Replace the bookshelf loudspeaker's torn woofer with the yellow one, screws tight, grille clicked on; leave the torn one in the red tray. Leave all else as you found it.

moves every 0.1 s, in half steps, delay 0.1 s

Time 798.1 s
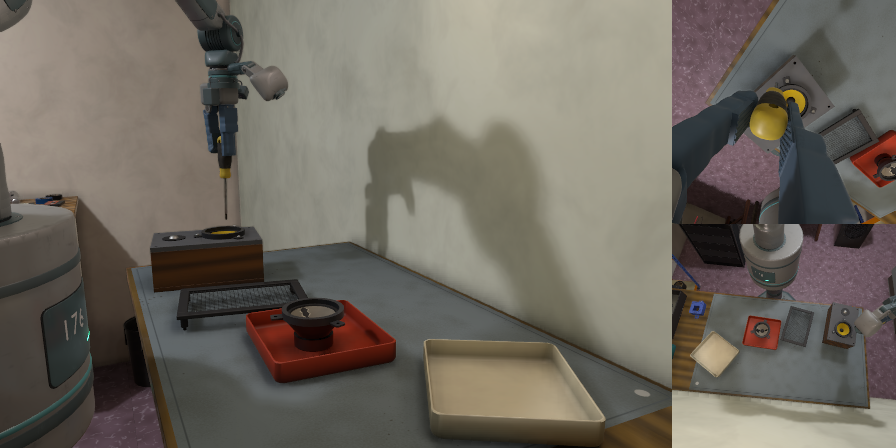C511 R438518553500600500575500433028e410417470

hold
R503498497
R510500494
R515502490
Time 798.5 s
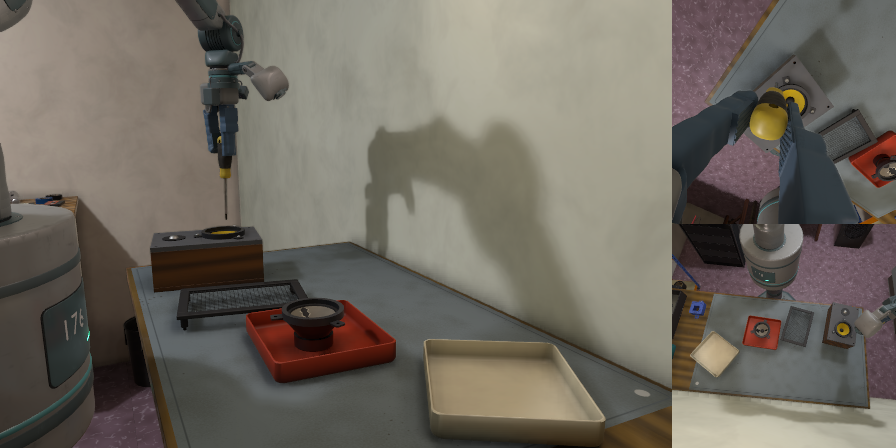C511 R438518553500600500575500434028e410417470

R517504489
R515504490
R512502491
hold
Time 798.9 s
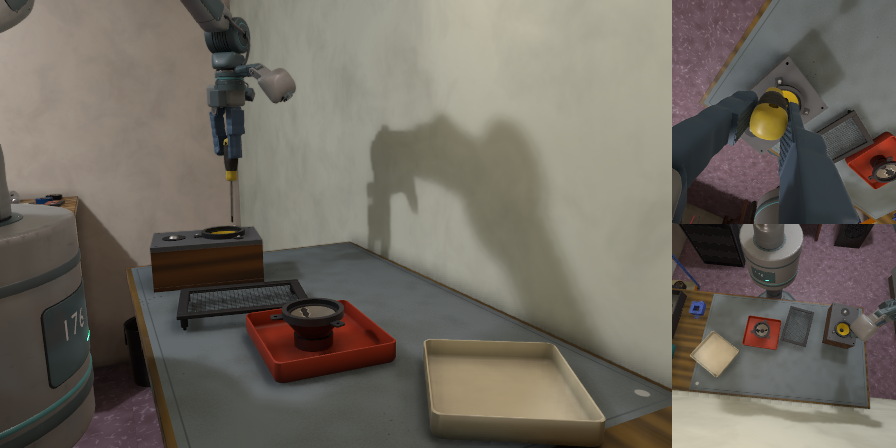C511 R442520551500600500575500434028e412417469

hold
hold
R499500498
R499502498501500502500
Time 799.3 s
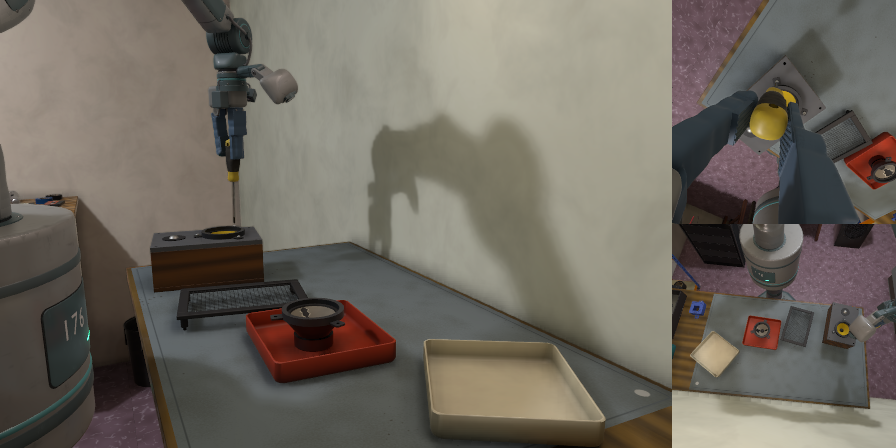C511 R443520551500600500575500434028e412417469

R499504496
R499502496
R499504496
R499504496
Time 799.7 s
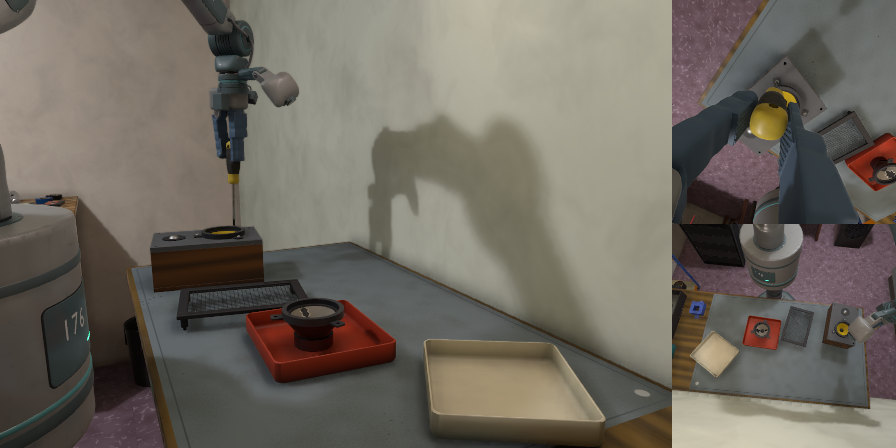C511 R443521551499600500575501434028e413418469

R499502496
hold
R497502499
hold
